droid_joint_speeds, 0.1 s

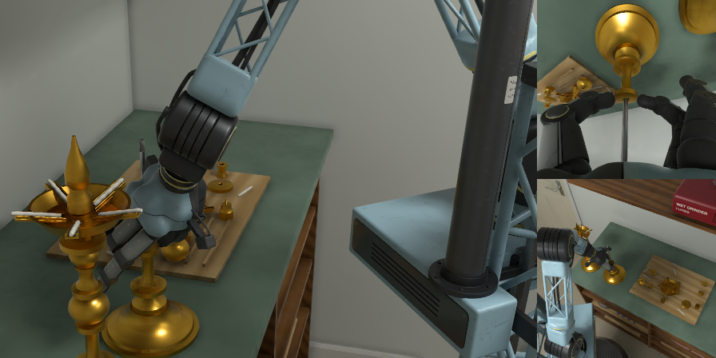R joints -62 24 19 128 -70 36 34, 291 529 160, 48 15 -87, -28 96 1, 34, tips 0 -30 158, 30 95 176, 0 27 160, -30 95 176. Torso joints 546. Base. Camera -689 796 756, 81 -39 -43, -42 -91 3

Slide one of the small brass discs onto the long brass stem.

[0.00, 0.00, 0.00, 0.00, 0.00, 0.00, 0.00, 0.68, 0.000, -0.026, 0.000, 0.000, 0.120, -0.070, 0.000, 0.037, 0.001, 0.000, 0.130, -0.070, 0.000, 0.000, 0.000, 0.00]
